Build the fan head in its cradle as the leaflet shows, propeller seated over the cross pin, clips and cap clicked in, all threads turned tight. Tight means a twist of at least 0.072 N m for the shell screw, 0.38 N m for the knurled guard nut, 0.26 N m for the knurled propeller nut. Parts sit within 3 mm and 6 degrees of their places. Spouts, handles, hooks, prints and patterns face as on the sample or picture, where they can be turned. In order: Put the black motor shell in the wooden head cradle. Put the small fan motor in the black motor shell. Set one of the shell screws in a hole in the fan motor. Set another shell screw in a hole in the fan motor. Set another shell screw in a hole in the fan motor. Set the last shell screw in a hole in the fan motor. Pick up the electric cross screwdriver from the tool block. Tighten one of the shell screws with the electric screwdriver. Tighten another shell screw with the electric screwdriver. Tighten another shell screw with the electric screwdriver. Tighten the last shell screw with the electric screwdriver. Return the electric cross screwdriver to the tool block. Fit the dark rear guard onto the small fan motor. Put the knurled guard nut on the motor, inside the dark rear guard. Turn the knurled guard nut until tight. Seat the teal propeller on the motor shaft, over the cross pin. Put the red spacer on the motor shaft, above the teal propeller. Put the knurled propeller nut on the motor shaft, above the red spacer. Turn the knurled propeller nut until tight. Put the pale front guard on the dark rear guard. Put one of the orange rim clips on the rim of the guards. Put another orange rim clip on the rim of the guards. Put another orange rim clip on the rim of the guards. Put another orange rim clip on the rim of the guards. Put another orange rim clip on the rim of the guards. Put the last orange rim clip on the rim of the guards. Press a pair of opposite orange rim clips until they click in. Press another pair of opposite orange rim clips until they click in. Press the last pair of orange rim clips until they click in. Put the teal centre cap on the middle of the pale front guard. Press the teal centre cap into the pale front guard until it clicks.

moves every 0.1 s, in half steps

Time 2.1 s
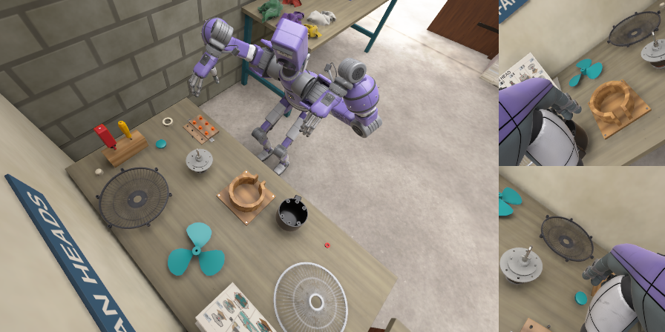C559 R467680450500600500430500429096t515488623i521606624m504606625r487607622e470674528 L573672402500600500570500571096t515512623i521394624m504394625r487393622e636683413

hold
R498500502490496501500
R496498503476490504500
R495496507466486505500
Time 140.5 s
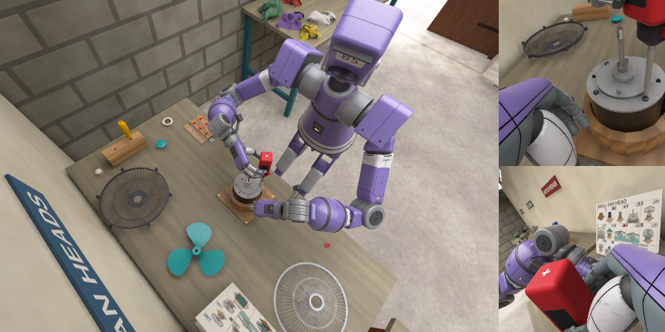C559 R526690360587548490490497401036t516519625i521570625m504571625r488572622e494698457 L531727333510596526599492489045t515484624i524423626m506423626r490460566e621700321

hold
R500512500502500500500
Rt502531490r500493498
Rt503530491i499480494m500487495
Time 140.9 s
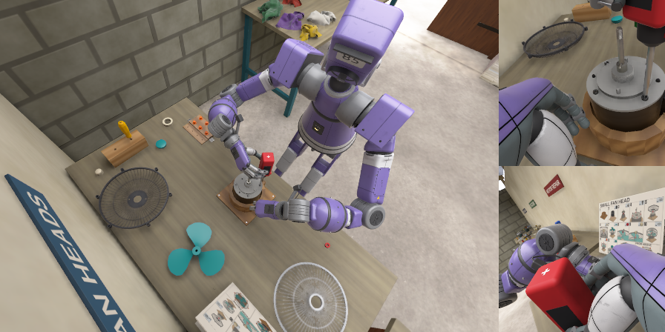C559 R527690360588547492492497400036t514521624i521571626m505573626r488575623e494698457 L532727333510596526599492489045t515484624i524423626m506423626r490460566e621700321

hold
hold
hold
hold
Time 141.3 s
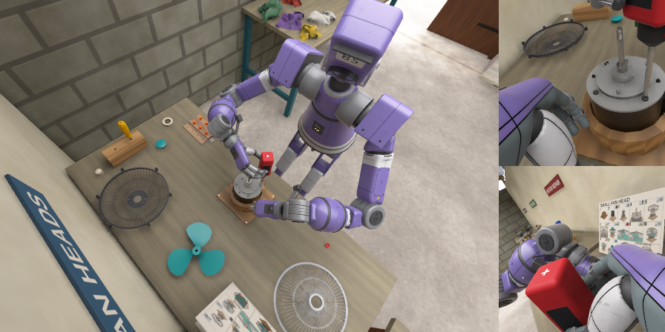C559 R527690361588547492492497400036t514520624i522571626m505572626r489574622e494698457 L531727333510596526599492489045t515484624i524423626m506423626r490460566e621700321

Rt503531491r499494499
hold
hold
hold
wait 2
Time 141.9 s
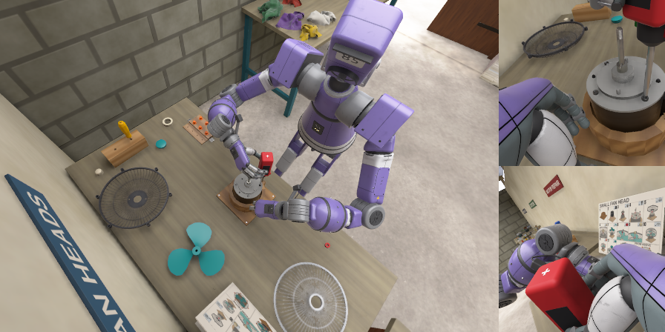C559 R527690360588547492492497400036t515520624i522571626m505572625r488574622e494698457 L531727333510596526599492489045t515484624i524423626m506423626r490460566e621700321

R498508498502500502500
R498504498502496502500t504531491r500494499
R497504496502486502500
R497504496502478500500
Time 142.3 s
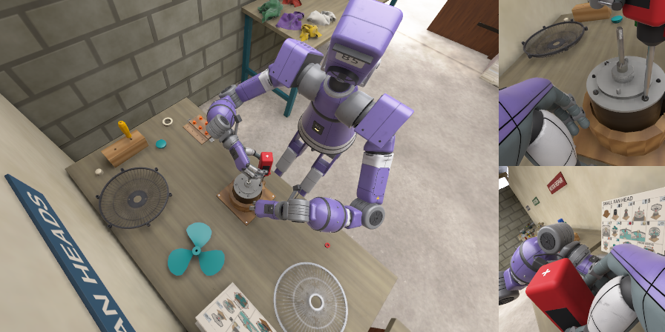C559 R527690360588548496497497400036t515520624i522570626m505572625r488573622e493698454 L531727333510596526599492489045t515484624i524423626m506423626r490460566e621700321

R499504496502474500500
R499500496502476500500
R500488498502484502500
R500476500
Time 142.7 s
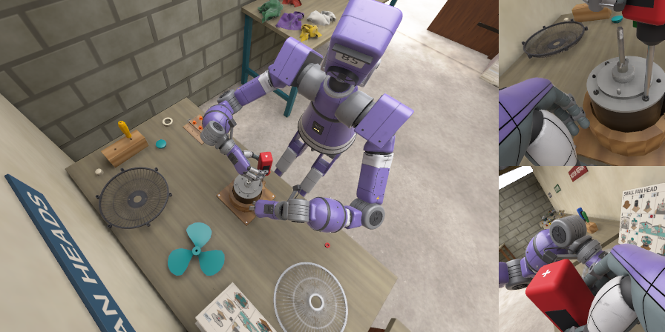C559 R526689360587548510513498401036t515519624i521570625m504571625r488572622e492697446 L531727333510596526599492489045t515484624i524423626m506423626r490460566e621700321

R500468500500498500500
R500472500
R500482500
hold
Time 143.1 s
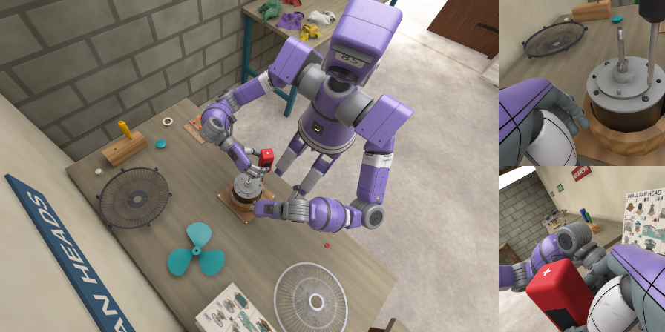C559 R526684360587548511513498401036t516519624i521570625m504571625r488572622e491695445 L531727333510596526599492489045t515484624i524423626m506423626r490460566e621700321

hold
R500500500
hold
hold
hold
R500500498
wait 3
R500492502 L500492500
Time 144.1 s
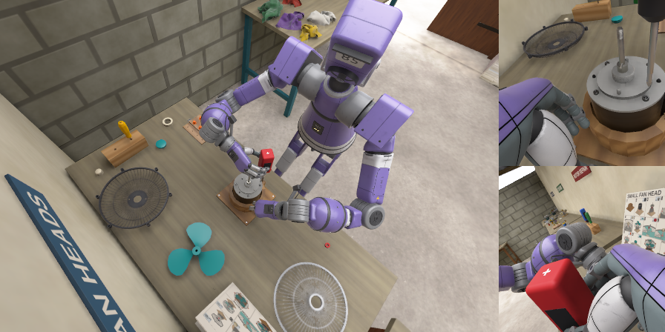C559 R526684360587548511513498401036t515519624i521570625m504571625r488572622e491695445 L531727333510596526599492489045t515484624i524423626m506423626r490460566e621700321

R500472502498500502500e506478499 L500472498500500502500e500474502
R500452502e514458498 L497452496498500502500e501450508
R502444500498500502500e522446497 L497446496e502436514
R502462500e528454498 L500464502e503444518
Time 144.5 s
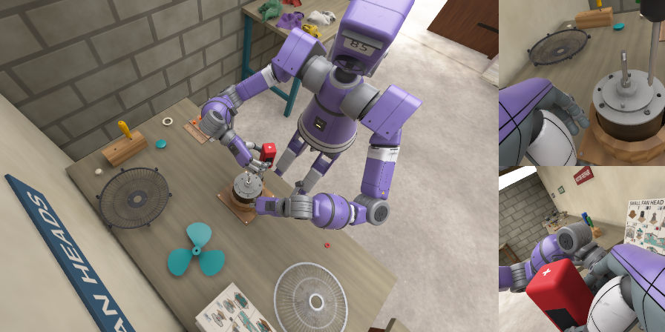C559 R527675360587549510513497401036t516519624i521570625m504571625r488572622e493688444 L531717333509596526599494489045t515484624i524423626m506423626r490460566e621692322

R498482498502500498500e526472498 L503484504502500498500e505462518
R498502498504500497500t503533490i499481494m500490497r501495499e518494497 L505506503504500497500e504488512
hold
R500502500
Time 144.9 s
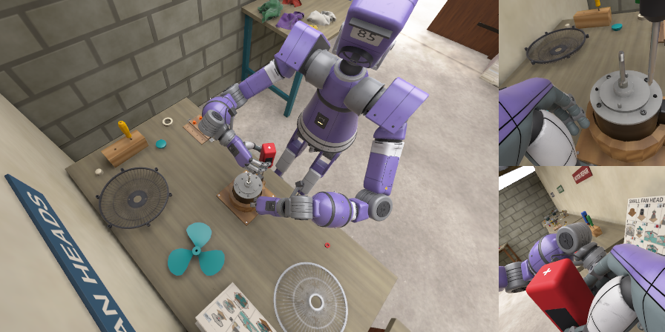C559 R526675360587547511513499401036t516519624i521570625m504571625r488571622e497685443 L532718333511595528599492489045t515484624i524423626m506423626r490460566e621688324

L498492500
hold
hold
B501498500
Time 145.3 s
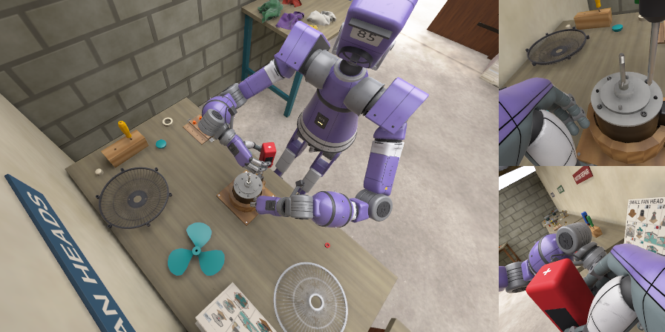C559 R526674360587548511513498401036t516519624i521570625m504571625r488571622e496685443 L531717333510596527599493489045t515484624i524423626m506423626r490460566e621687324

B502494500
B503490500
B503486500
B504482499
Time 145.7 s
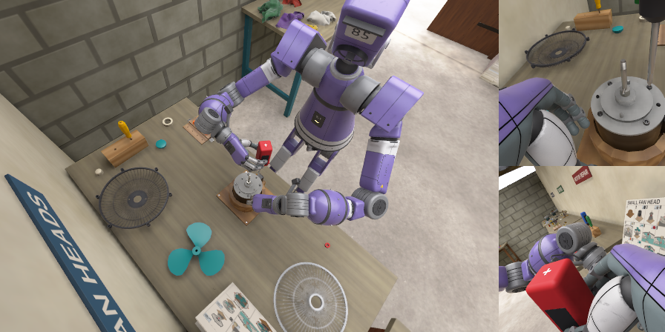C559 R522674362587548511513498401036t516519624i521570625m504571625r488571622e493685445 L527717336510596527599493489045t515484624i524423626m506423626r490460566e618687326

B505478499
B506475500
L498500500 B507473500
B508470500
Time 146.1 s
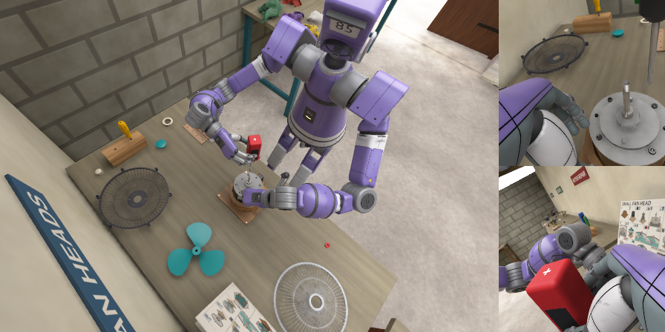C559 R513674368587548511513498401036t516519624i521570625m504571625r488571622e484685450 L518717341510596527599493489045t515484624i524423626m506423626r490460566e609687331

B509467499
Rt502532490 B509465499
B509462499
B510461500
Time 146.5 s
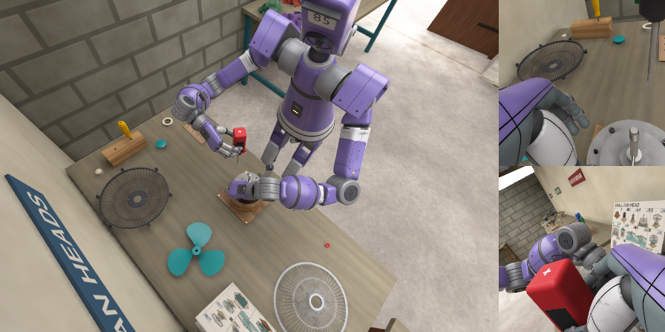C559 R500674375587548511513498401036t515519624i521570625m504571625r488571622e472685458 L505717349510596527599493488045t515484624i524423626m506423626r490460566e596687338

B510461500
B510459499
B510459499
B510458499
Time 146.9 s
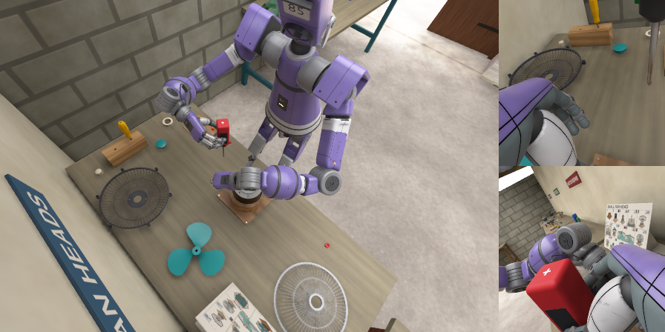C559 R485674384587548510513498401036t515519624i521570625m504571625r488571622e457685467 L490717358510596527599493488045t515484624i524423626m506423626r490460566e582687347

B511459500
B510460500
B510461499
B510461499
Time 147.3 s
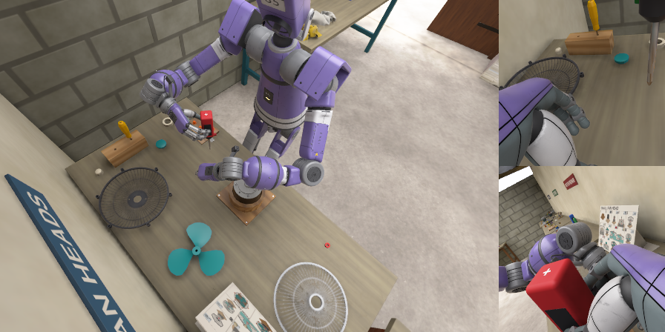C559 R470674393587548510513498401036t515519624i521570625m504571625r488571622e443685475 L475717366510596527599493488045t515484624i524423626m506423626r490460566e567687355

B510462499
B509465500
B508468500
B507471500
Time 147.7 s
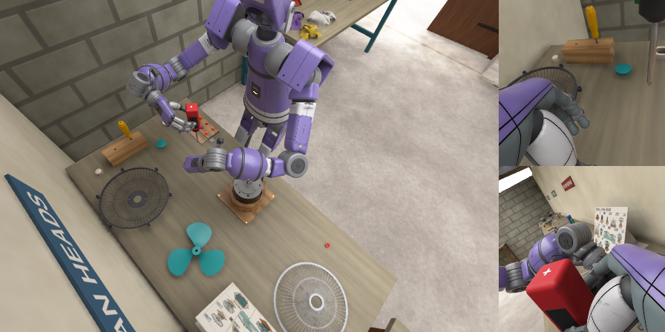C559 R457674400587548510513498401036t515519624i521570625m504571625r488571622e429685483 L462717374510596527599493488045t515484624i524423626m506423626r490460566e554687363

B506473499
B506477499
B505479499
B504483500
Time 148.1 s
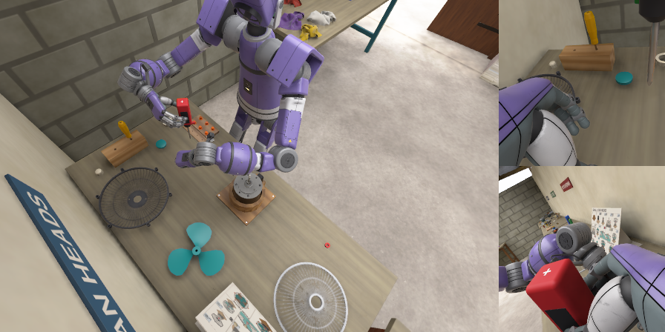C559 R449674406587548510512498401036t515519624i521570625m504571625r488571622e421685489 L454717379511596527599493488045t515484624i524423626m506423626r490460566e545687368

B503486500
B503490500
B502494500
hold
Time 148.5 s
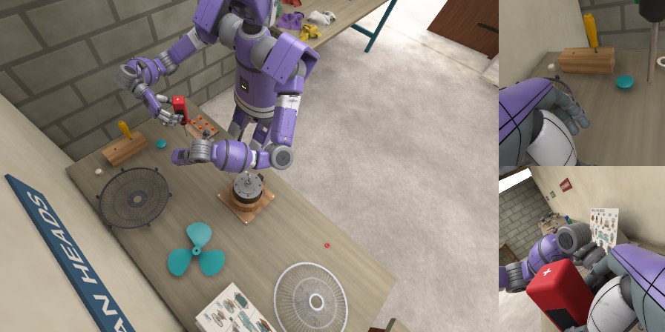C559 R445674408587548510512498401036t515519624i521570625m504571625r488571622e417685491 L450717381511596527599492488045t515484624i524423626m506423626r490460566e540687371

Rt501532490
hold
hold
hold
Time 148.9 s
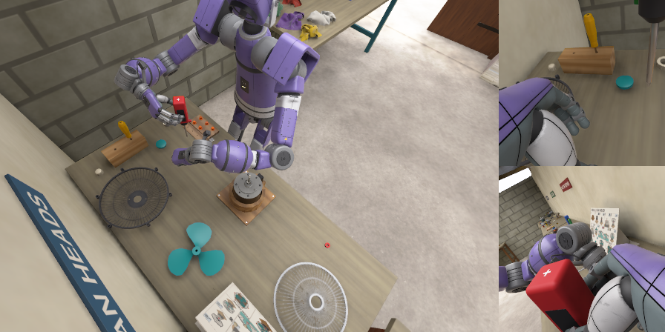C559 R446674407587548510512498401036t515519624i521570625m504571625r488571622e417685491 L451717381510596527599493488045t515484624i524423626m506423626r490460566e541687371

hold
hold
R471516510500510500500
R440536521500520500500
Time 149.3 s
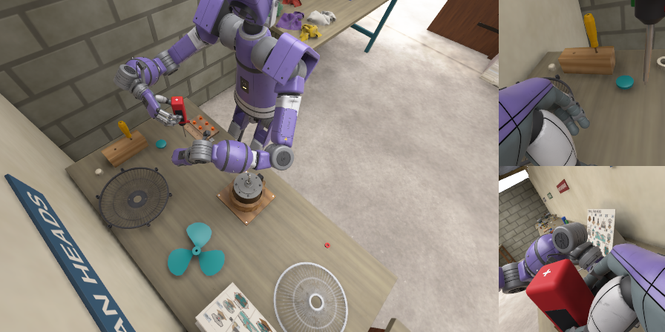C559 R442676408587548506508498400036t515519624i521570625m504571625r488571622e417685493 L451717380510596527599493488045t515484624i524423626m506423626r490460566e541687371

R415552529502528500500
R409556530502532500500
R405554530502534500500
R401550529500534500500
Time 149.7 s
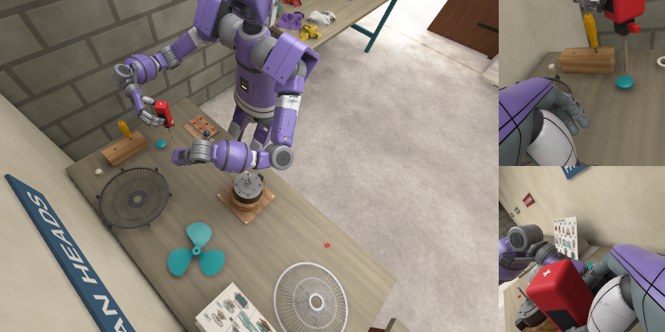C559 R424688414587548487486499401036t515519624i520570625m504571625r488571622e418687505 L451717381510596527599493488045t515484624i524423626m506423626r490460566e541687371

R392536522500534502500
R389522517502534502500
R386502507502534500500
R391488500502532500500
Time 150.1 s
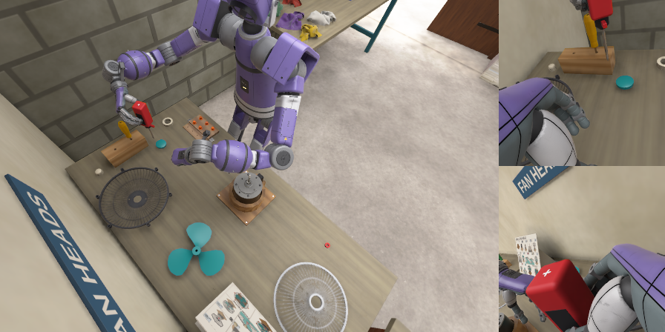C559 R404692416582548470466500406036t515519624i520570625m504571625r488571622e417685510 L451717381510596527599493488045t515484624i524423626m506423626r490460566e541687371

R390470492500534500500
R395460487502534500500
R396458483502534500500
R396460481502534502500
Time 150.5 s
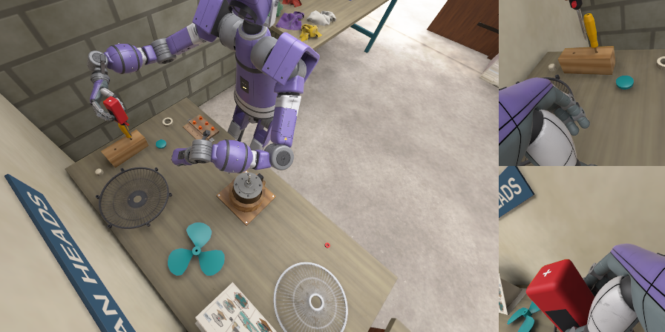C559 R381685413573548452444501417036t515519624i520570625m504571625r488571622e412679505 L451717381510596527599493488045t515484624i524423626m506423626r490460566e541687371

R400486481500534500500
R404514480500534500500
R425558483502534500500
R454582489502530500500
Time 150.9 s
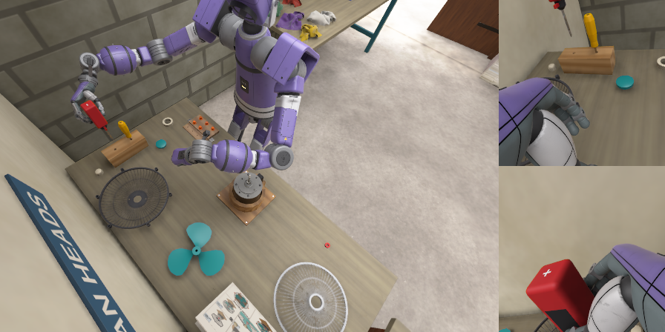C559 R360690408558548435425502434036t515519624i520570625m504571625r488571622e410676499 L451717381510596527599493488045t515484624i524423626m506423626r490460566e541687371

R479588495500520500500
R491566497t503533490i499482495m501491497r500495499
R498540498
hold
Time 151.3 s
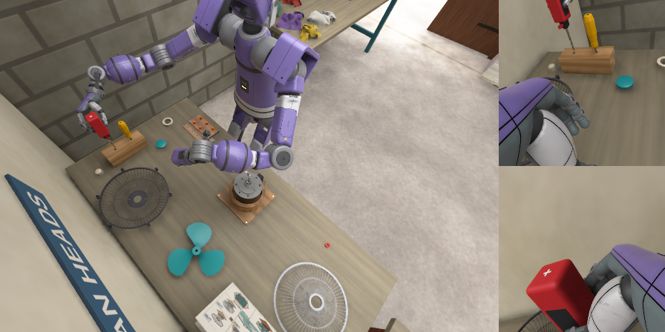C559 R358702408554548431421502439036t515519624i520570625m504571625r488571622e413681496 L451717381510596527599493488045t515484624i524423626m506423626r490460566e541687371

hold
hold
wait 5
R496506499500502500500
R491516495
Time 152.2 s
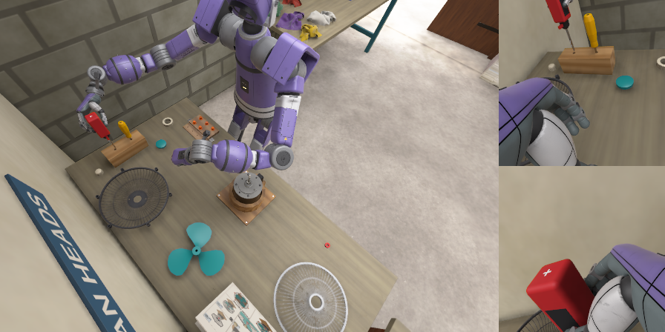C559 R358702408554548431421502439036t515519624i520570625m504571625r488571622e413681496 L451717381510596527599493488045t515484624i524423626m506423626r490460566e541687371

R493534495
R498548498
R500558502
R500556500
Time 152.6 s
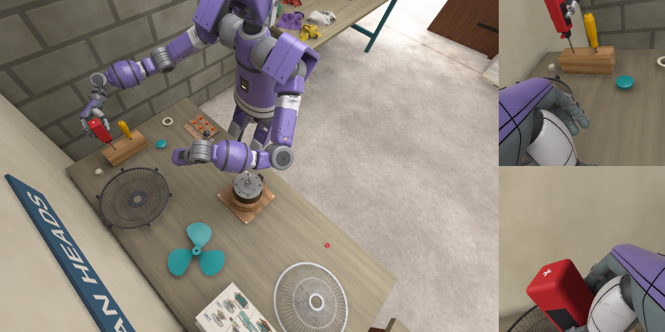C559 R357711407554548431421502439036t515519624i520570625m504571625r488571622e414682492 L451717381511596527599493488045t515484624i524423626m506423626r490460566e541687371

R500550500
R502540500
R500522500
hold
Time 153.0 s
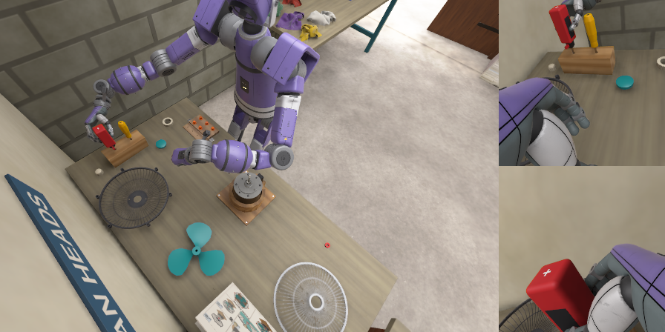C559 R357720407554548431420502439036t515519624i520570625m504571625r488571622e415682488 L451717381510596527599493488045t515484624i524423626m506423626r490460566e541687371

hold
R500500500
Rt502525494i501486496m500493498r500496499 L502496498
Rt500509499i500495499m500498499r500499500 L511474482498492502500
R500500500t500499500i500501500m500501500r500501500 L525450462495484507500
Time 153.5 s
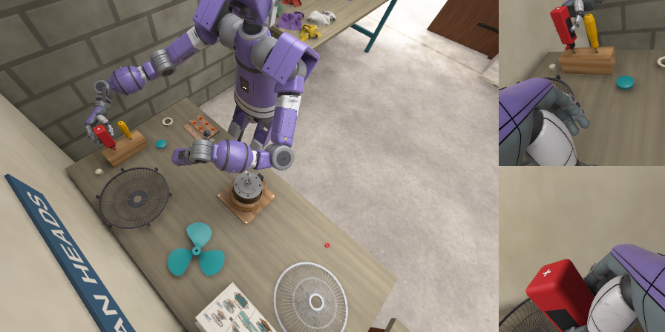C559 R357720407554548431420502439037t515518625i520570625m504571625r487571622e415682487 L451715380510596527599493490045t515484624i524423626m506423626r490460566e541687370

Rt500499500i499502500r500502500 L536432442491478509500
Rt500499500i500502500m500502500r500502500 L543428433491476509500
Rt500499500i500502500m500503500r500503500 L546422426489476510500
Rt500496499i500506500m500506500r500506500 L546424426489476508500
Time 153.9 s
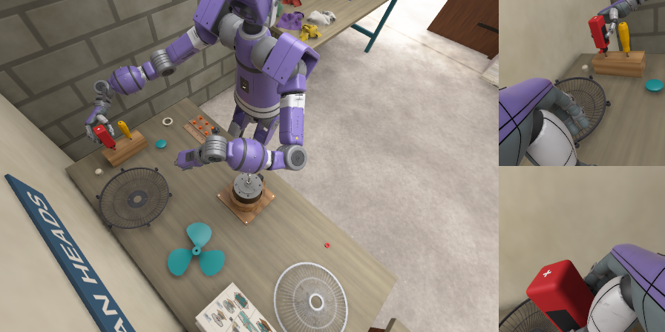C559 R357720407554548431420501439042t514516625i520572625m504573625r487573622e415682487 L458703368500597522600499504045t515484624i524423626m506423626r490460566e552681366

Rt501492499i500511500m500511500r500511500 L546426426489474508500
Rt501490500i501513500m500513500r500513500 L548426426489474508500
Rm500509500 L548428426487474506500
Rt500497500 L550430426486474504500
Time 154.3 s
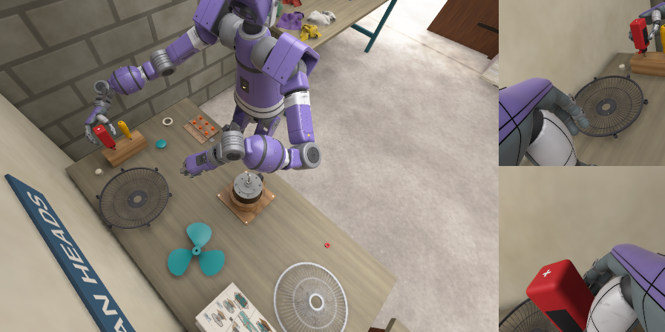C559 R357720407554548431420502439062t515508624i520585626m504585625r487586622e415682487 L467688353491599514598506521045t515484624i524423626m506423626r490460566e562673362

L550432426486474504500
R496498503 L552432426486474504500
R485486520 L552434426486476504500
R471470537t500504500i500498500m500497500r500498500 L550438428486476502500
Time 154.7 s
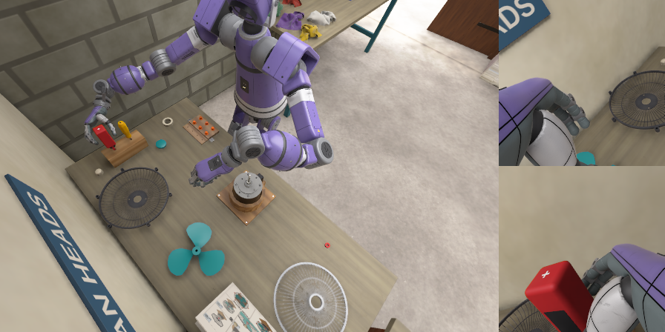C559 R356719408554548431420502439066t515506624i521587626m504587625r487588622e414681488 L478672335486599501591512540045t515484624i524423626m506423626r490460566e569665361

R464452546500500502500t500510500i500492500m500492500r500492500 L545452437488478500500
R470438541501500506500t500514500i500489500m500488500r500489500 L535472450490482499500
R485414522502500512500t500512500i500489500m500488500r500488500e490492558 L522486468
R508400497503500518500t500503500i500499500m500499500r500494500
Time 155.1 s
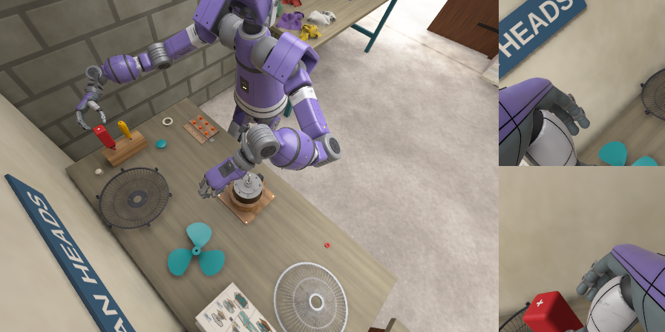C559 R350706416551551431420499440043t515519624i521577626m504576625r487578622e411678495 L486665325487599492585515550045t515484624i524423626m506423626r490460566e573660360

R534400471503502522500t501511498i500493499m500498499r500494499
R553412452504504524500t500501500i500496500m500497500
R571448437505504521500t500501500i500497500m500499500
R582480427506504523500t500511498i500492499m500495500r500499500
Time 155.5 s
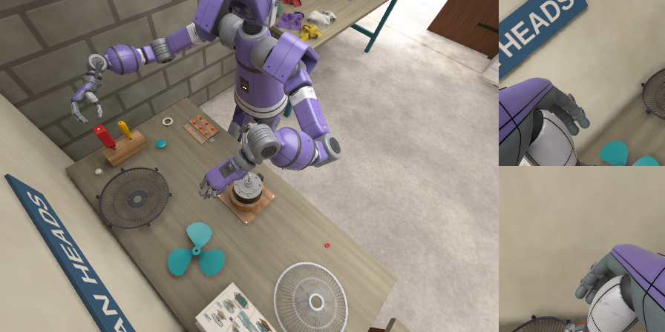C559 R359690408541561432420488441035t516523624i521572625m504573625r487572621e412679505 L486665324487599492585516550045t515484624i524423626m506423626r490460566e573660360

R590506424506504523500t499498500i500499500m500501500
R594518425506504525500t500509499i500494499m500496500 L500500500
R595524431508506525500t500493502i500504501m500499501
R597526435510508527500
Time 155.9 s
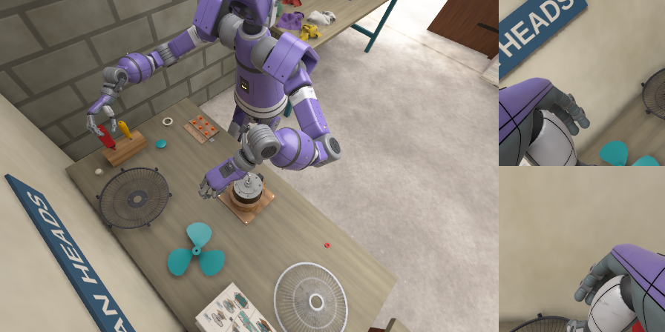C559 R375693395529569434421478443026t515528623i521567625m504572625r487572621e416684504 L486665324487599492585515550045t515484624i524423626m506423626r490460566e573660360

R602528438510510527500
R601530443512510528500
R601530446512512528500
R600530453514514528500
